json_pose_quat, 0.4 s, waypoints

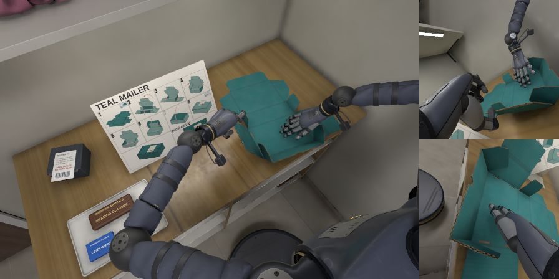R 473 -273 18, -7 -27 -96, 36 89 -27, 30, tips 55 104 75, 27 143 97, 4 154 101, -18 145 98, -40 122 85. L 540 45 158, 20 -53 -83, -27 78 -56, 21, tips 17 -22 107, 16 -73 108, 6 -44 74, -10 -40 66, -21 -39 60. Base. Camera 145 311 870, 47 -19 -86, -39 -92 -1
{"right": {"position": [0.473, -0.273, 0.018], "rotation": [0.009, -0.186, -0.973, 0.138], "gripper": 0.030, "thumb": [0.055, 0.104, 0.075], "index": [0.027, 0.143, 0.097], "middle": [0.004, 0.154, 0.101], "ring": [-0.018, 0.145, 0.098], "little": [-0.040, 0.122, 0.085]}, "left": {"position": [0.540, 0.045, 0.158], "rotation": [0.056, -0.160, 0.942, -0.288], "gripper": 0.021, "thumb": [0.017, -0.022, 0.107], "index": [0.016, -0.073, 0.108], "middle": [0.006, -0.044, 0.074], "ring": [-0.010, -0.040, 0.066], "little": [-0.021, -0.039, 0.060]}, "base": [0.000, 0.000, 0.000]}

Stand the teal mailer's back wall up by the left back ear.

{"right": {"position": [0.466, -0.281, 0.002], "rotation": [0.034, -0.176, -0.966, 0.187], "gripper": 0.015, "middle": [0.008, 0.127, 0.123]}, "left": {"position": [0.578, 0.006, 0.150], "rotation": [0.115, -0.102, 0.974, -0.166], "gripper": 0.017, "thumb": [0.017, -0.025, 0.106], "index": [0.017, -0.067, 0.108], "middle": [0.007, -0.044, 0.074], "little": [-0.021, -0.039, 0.059]}}
